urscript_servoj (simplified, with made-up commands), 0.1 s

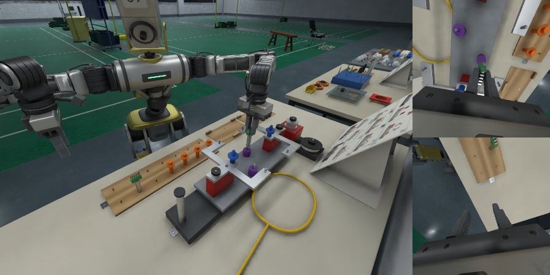R joints 100 80 -76 120 -76 109 -52, 330 -340 224, 0 1 -100, 100 9 0, 50. L joints 102 53 -93 103 -82 95 -25, 440 243 171, 0 0 -100, -96 -27 0, 13. Torso joints 340. Base. Camera 879 -180 559, -72 38 -58, 47 88 1
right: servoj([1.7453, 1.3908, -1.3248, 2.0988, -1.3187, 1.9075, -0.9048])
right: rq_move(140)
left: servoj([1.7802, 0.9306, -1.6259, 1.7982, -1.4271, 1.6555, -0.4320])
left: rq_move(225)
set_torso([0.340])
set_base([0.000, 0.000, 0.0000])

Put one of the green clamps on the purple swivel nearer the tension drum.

left: servoj([1.7714, 0.9335, -1.6287, 1.8032, -1.4353, 1.6451, -0.4311])
left: rq_move(255)
set_base([0.000, 0.000, -0.0002])
